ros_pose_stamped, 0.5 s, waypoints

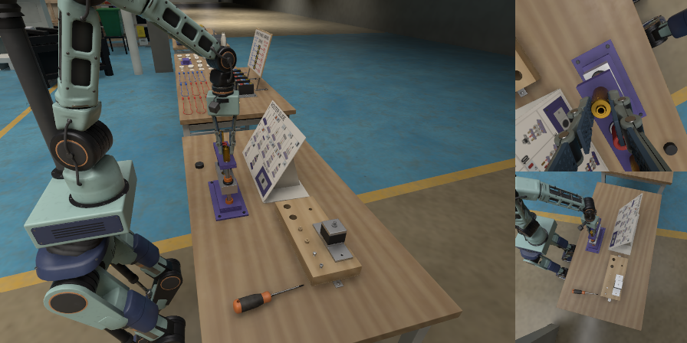R 404 111 258, 0 0 -100, -98 22 0, 22. Base. Camera 278 -740 699, 22 82 -53, 96 -26 0
pose: {position: {x: 0.4035, y: 0.1114, z: 0.2584}, orientation: {x: 0.626, y: -0.780, z: -0.002, w: 0.001}}
gripper: {position: 0.0217}
base: {forward: 0.0000, left: 0.0000, turn_left: 0.000}

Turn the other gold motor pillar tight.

pose: {position: {x: 0.4030, y: 0.1110, z: 0.2591}, orientation: {x: 0.740, y: -0.673, z: -0.002, w: 0.001}}
gripper: {position: 0.0321}
base: {forward: 0.0002, left: 0.0001, turn_left: 0.000}
